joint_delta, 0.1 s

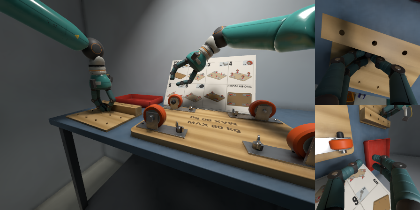R joints 101 30 -34 40 92 -79 -49, 710 -11 146, 13 71 -69, 24 66 71, 22, tips 0 -20 146, 12 18 147, -12 19 147. L joints 123 68 -114 83 -73 59 -62, 613 303 26, 14 1 -99, -11 -99 -3, 8, tips 0 15 145, 12 -14 146, -12 -5 145. Torso joints 401. Base. Camera 191 12 158, 96 12 -25, 13 -99 0

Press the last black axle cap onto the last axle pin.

R500501500501500500501501t500499500i500500500m500501500 L519515479528500492509492t500497498i500504499m500500500 B500500500
